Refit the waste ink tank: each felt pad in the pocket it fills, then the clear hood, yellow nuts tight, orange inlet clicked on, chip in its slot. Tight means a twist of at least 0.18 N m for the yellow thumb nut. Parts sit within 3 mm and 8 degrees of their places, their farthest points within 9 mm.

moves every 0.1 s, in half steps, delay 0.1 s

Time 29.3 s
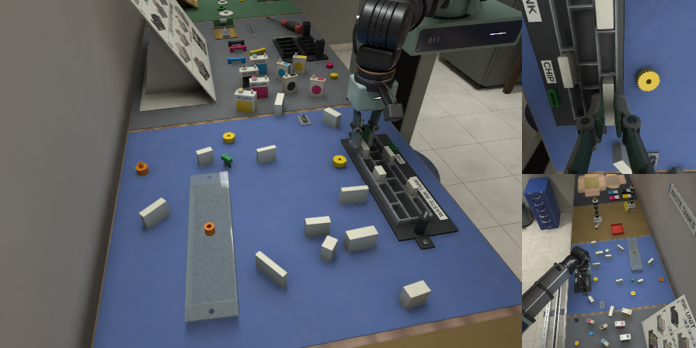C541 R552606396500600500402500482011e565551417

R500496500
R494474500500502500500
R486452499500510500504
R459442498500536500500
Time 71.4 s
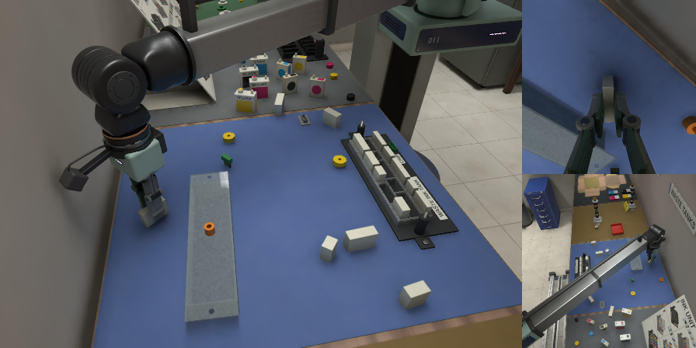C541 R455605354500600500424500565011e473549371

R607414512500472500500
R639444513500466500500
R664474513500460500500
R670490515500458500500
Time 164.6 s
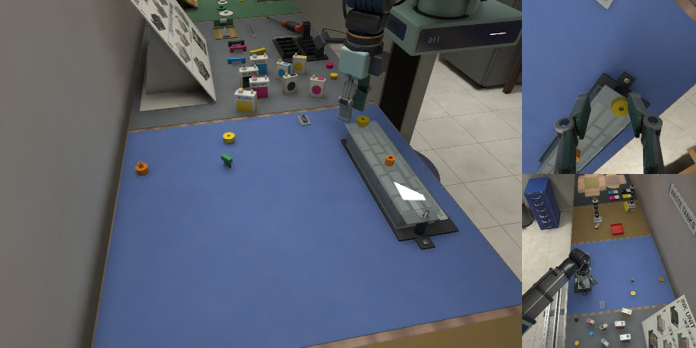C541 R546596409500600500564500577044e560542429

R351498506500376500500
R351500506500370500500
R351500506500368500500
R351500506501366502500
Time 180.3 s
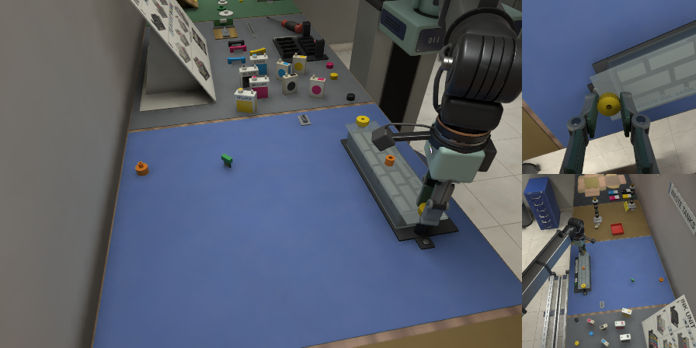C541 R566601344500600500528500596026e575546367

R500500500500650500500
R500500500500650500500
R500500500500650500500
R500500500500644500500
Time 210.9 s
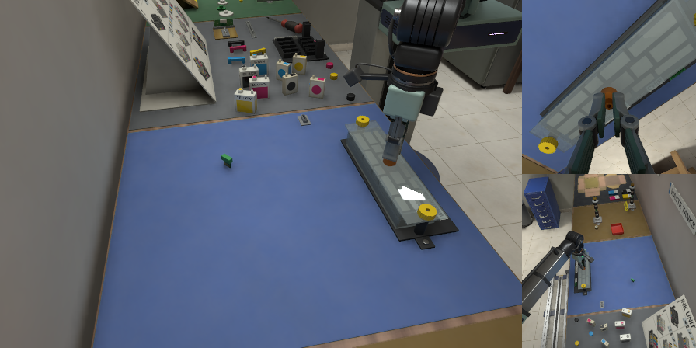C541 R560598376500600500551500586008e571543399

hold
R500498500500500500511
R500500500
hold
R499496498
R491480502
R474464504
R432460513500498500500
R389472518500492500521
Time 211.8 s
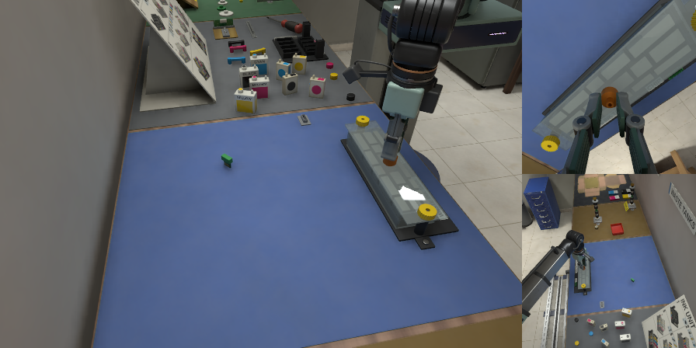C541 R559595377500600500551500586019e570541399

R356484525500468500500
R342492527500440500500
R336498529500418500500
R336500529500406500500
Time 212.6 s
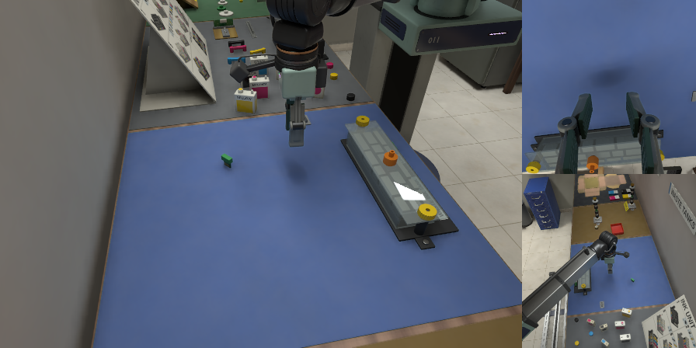C541 R513592384501600500487500599040e529538404

R357516527501412502500
R382530522500424500500
R421540515500440500500
R454542508500456500500
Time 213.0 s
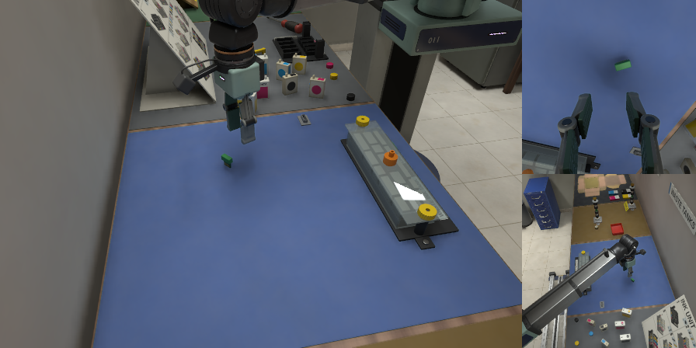C541 R490594389501600500442500581040e507539406

R480532504
hold
R498506501500496503500
R500502500
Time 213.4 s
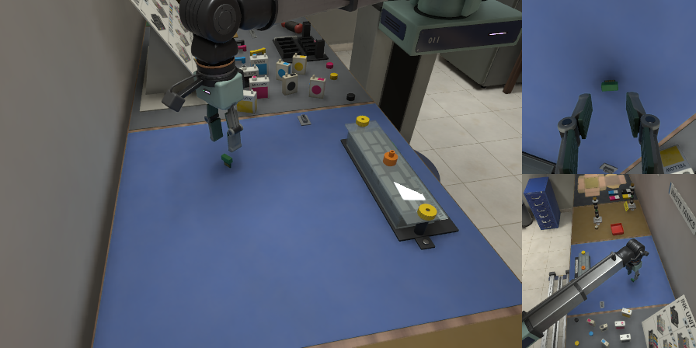C541 R484599390501600500428501569040e502544407

hold
R500500500500500500500
R500502500
R500516500500496500500
R499532498500494500500
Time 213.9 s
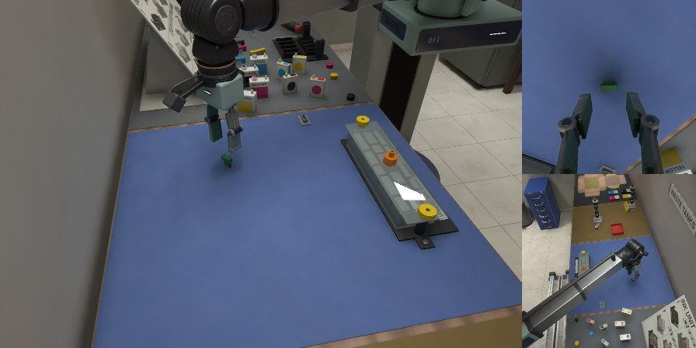C541 R484599390500600500427500568040e502544407

R499546498
R499550498
R500542500
R500530500500500500479
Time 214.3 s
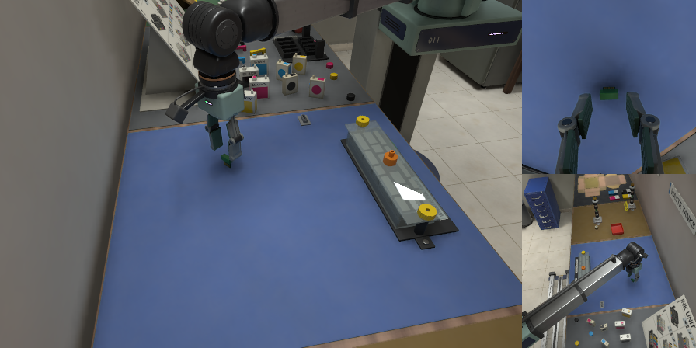C541 R484605390500600500425500567040e502550407

hold
R500510500
hold
R500504500500500500493
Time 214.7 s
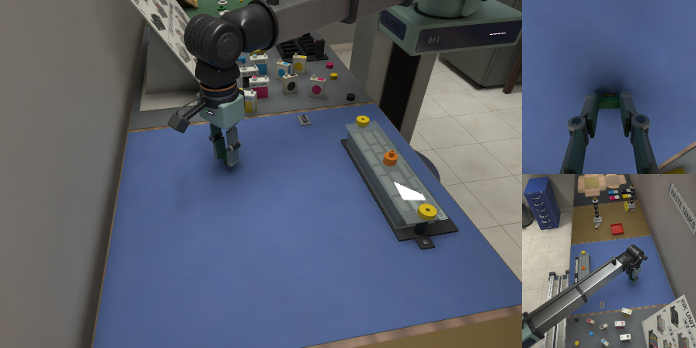C541 R484609390500600500425500567023e502553407

hold
hold
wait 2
R500478500
R506452500
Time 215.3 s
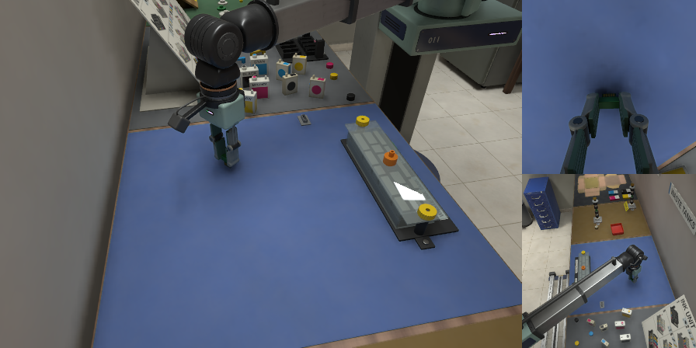C541 R484609390500600500425500567023e502553407

R532416504500508500500
R567398508500518500500
R611414513500528500500
R643442517500532500500
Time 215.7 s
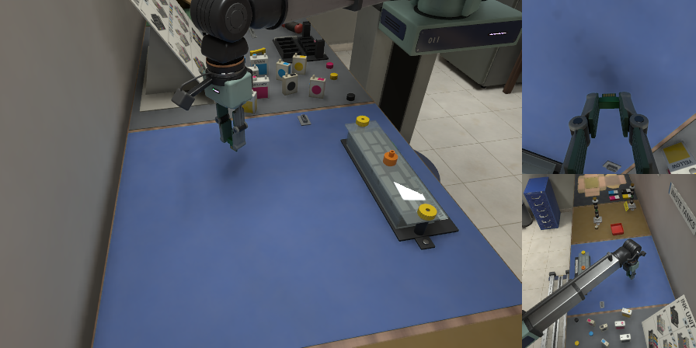C541 R490597390500600500429500571023e506544407

R664474521500534500500
R673488518500536500500
R677496520500538497500
R677500520500538497500
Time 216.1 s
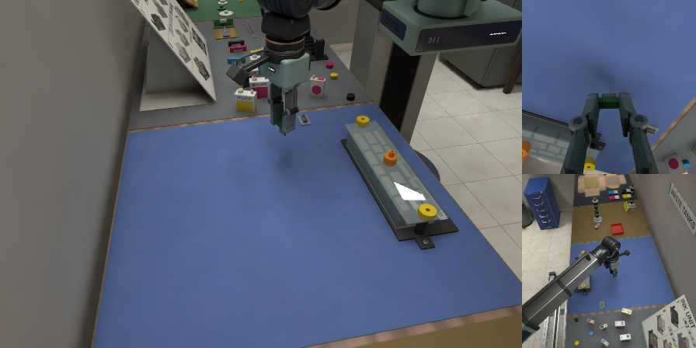C541 R515591393499600500444500583023e529538411

R677502520500536497500
R677500520500536500500
R676502521500536500500
R670506521500536500500
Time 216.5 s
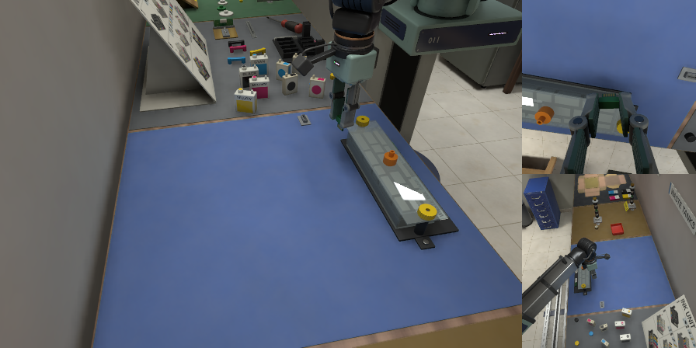C541 R543592396499600500462500592023e554538416

R649522518499534498500
R619540514500530497500
R576552509500520497500
R539550503
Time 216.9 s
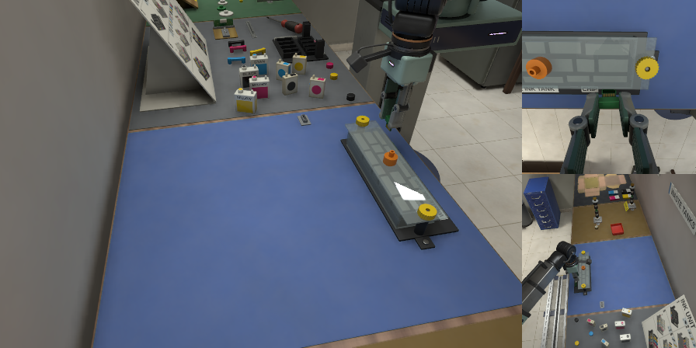C541 R566595399500600500479500598023e577541421

R515536503
R504518502500502500500
hold
R500502500
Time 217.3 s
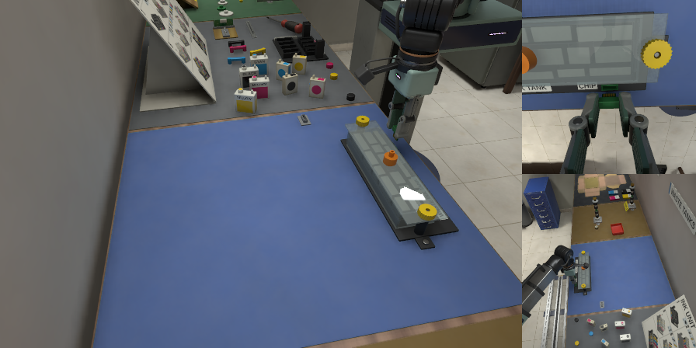C541 R570601399500600500482500598023e581546421

hold
hold
R500512500
R500522500
R500528500
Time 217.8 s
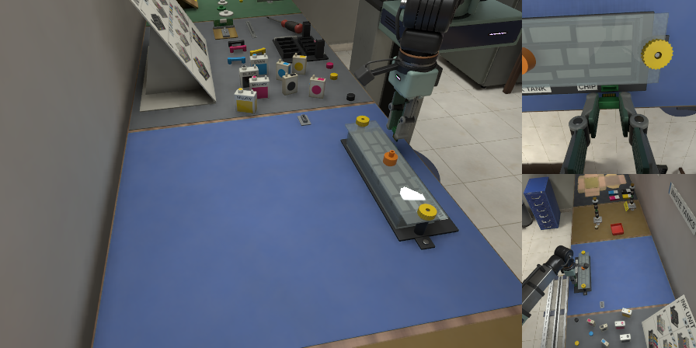C541 R570602399500600500482500598023e581547421

R500526500
R500524500
R500522500
R500522500
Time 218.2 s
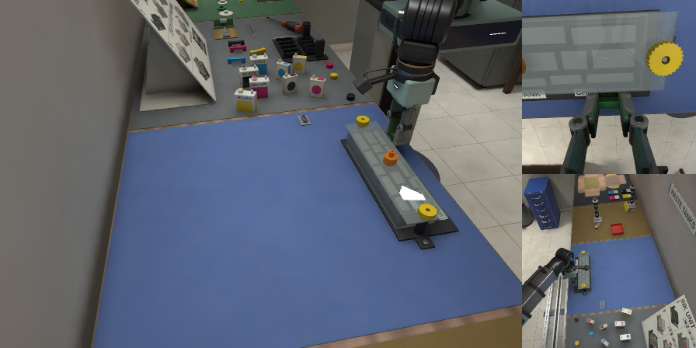C541 R570605399500600500482500598023e581550421

R500520500
hold
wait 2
R499508498500500500513
R499506498
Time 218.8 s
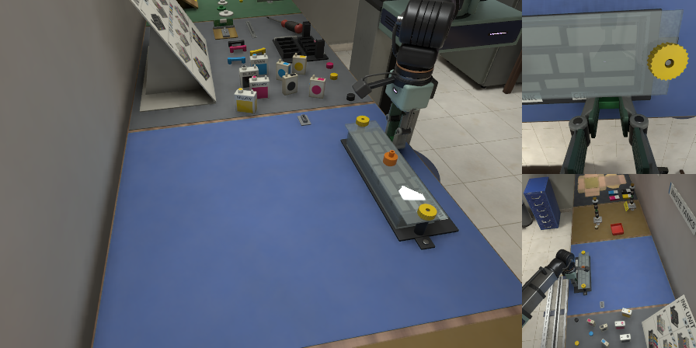C541 R570608400500600500482500598023e581552422

hold
R500496500
R501472502
R500446500500500500524
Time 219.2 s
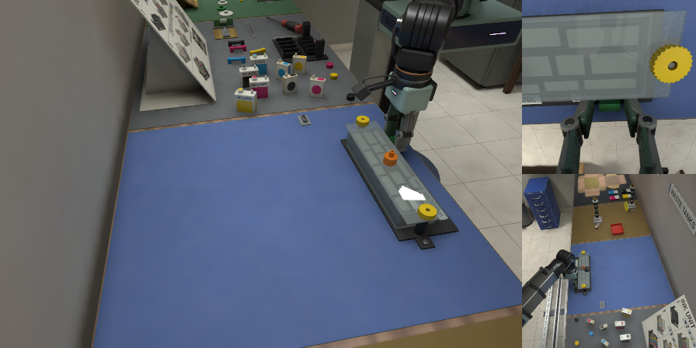C541 R570608399500600500482500598036e581553421

R502404499
R499370496
R498346491
R496342483
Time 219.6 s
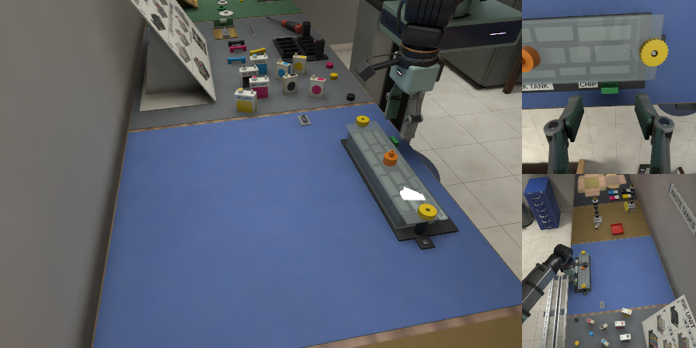C541 R570596399500600500482500598060e581542421

R491364465
R489396449
R486436444
R487468448
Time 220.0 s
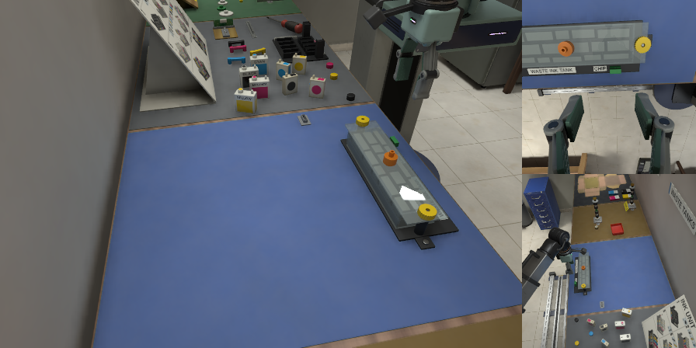C541 R569574395500600500482500598060e579523416

R491488465
hold
hold
hold
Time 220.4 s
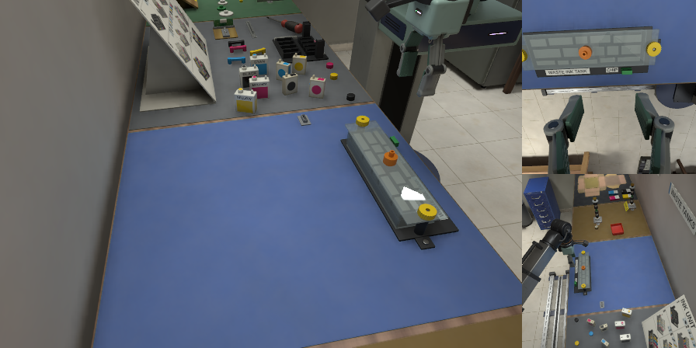C541 R567570388500600500483500598060e578519410

hold
hold
hold
hold
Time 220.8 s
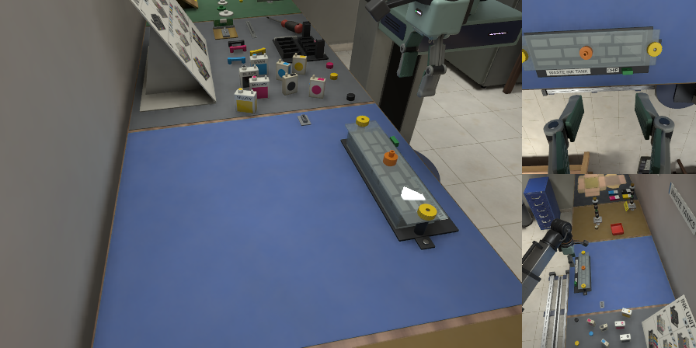C541 R567570388500600500482500598060e578519410

hold
hold
hold
hold
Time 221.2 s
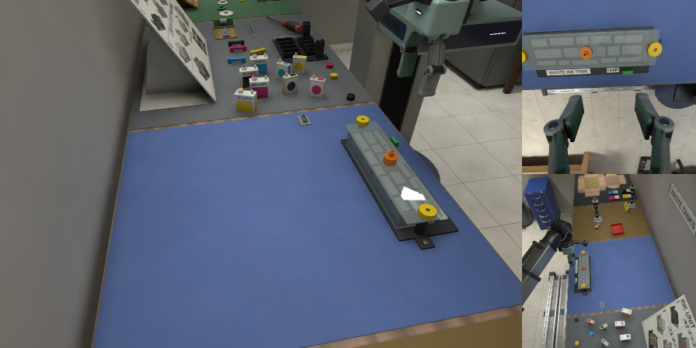C541 R567570388500600500482500598060e578519410

done
